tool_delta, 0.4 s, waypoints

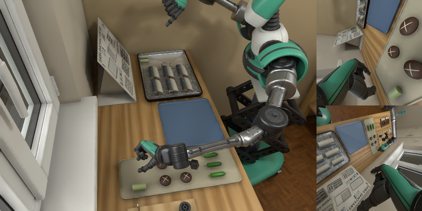R 33 471 1042, -69 68 24, 12 44 -89, 72, tips 15 -12 123, 15 105 124, 6 43 74, -10 40 66, -21 40 59. L -66 803 523, -63 76 -13, 16 -4 -99, 21, tips 15 -22 124, 15 -72 125, 7 -44 74, -10 -41 66, -22 -39 59. Base. Camera 890, 0 70 72, 100 0 0

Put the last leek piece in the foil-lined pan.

R500500500500500500500 L497548507499500500499t500500500i500500500m500500500r500500500l501500500
